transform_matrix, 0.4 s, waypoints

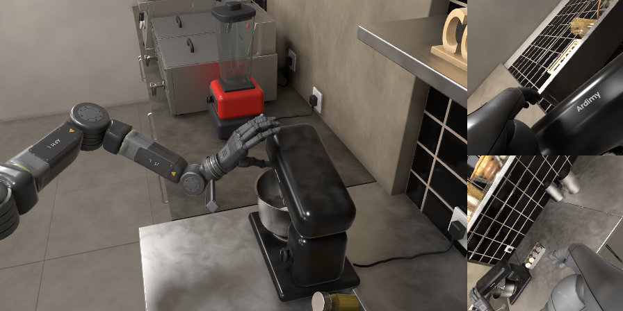R 384 -68 1364, -15 96 -24, 91 4 -42, 96, tips 15 -12 123, 21 106 124, 4 106 125, -13 107 122, -28 104 102. L 379 739 1154, 72 70 0, -23 23 -94, 96, tips 15 23 117, 21 -115 119, 4 -116 119, -12 -116 116, -28 -114 95. Camera 771 -55 1717, -45 70 -55, 85 52 -4
right matrix: 0.392 0.907 -0.154 0.384 0.284 0.040 0.958 -0.068 0.875 -0.420 -0.242 1.364; gripper: 0.096; thumb: 0.015 -0.012 0.123; index: 0.021 0.106 0.124; middle: 0.004 0.106 0.125; ring: -0.013 0.107 0.122; little: -0.028 0.104 0.102
left matrix: 0.658 -0.233 0.716 0.379 -0.677 0.233 0.698 0.739 -0.329 -0.944 -0.004 1.154; gripper: 0.096; thumb: 0.015 0.023 0.117; index: 0.021 -0.115 0.119; middle: 0.004 -0.116 0.119; ring: -0.012 -0.116 0.116; little: -0.028 -0.114 0.095

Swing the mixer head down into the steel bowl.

right matrix: 0.393 0.906 -0.154 0.384 0.282 0.041 0.959 -0.069 0.875 -0.420 -0.239 1.364
left matrix: 0.694 -0.108 0.712 0.365 -0.705 0.100 0.702 0.749 -0.147 -0.989 -0.007 1.123; thumb: 0.015 0.022 0.118; index: 0.021 -0.116 0.118; middle: 0.004 -0.116 0.120; ring: -0.013 -0.117 0.116
